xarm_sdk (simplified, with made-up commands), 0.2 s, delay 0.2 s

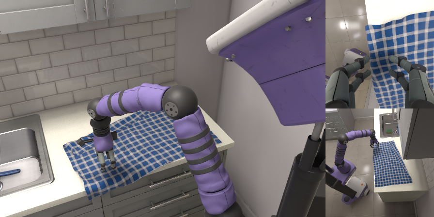R 491 -232 994, 0 0 -100, 47 -88 0, 43, tips 19 -29 147, 18 29 147, -18 29 147, -18 -29 147. Camera 168 629 1860, 10 -82 -57, -99 -12 0
arm.set_servo_cartesian([491.4, -232.2, 993.5, -179.9, 0.0, 28.2])
arm.set_gripper_position(289)
arm.move_thumb(18.7, -29.5, 146.8)
arm.move_index(18.4, 29.3, 146.6)
arm.move_middle(-18.4, 29.2, 147.0)
arm.move_ring(-18.4, -29.3, 146.7)

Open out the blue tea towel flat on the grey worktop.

arm.set_servo_cartesian([530.4, -280.2, 1012.7, -180.0, 0.1, 28.2])
arm.set_gripper_position(290)
arm.move_thumb(18.7, -28.8, 146.8)
arm.move_index(18.4, 29.0, 146.5)
arm.move_middle(-18.4, 28.9, 147.0)
arm.move_ring(-18.4, -29.9, 146.7)
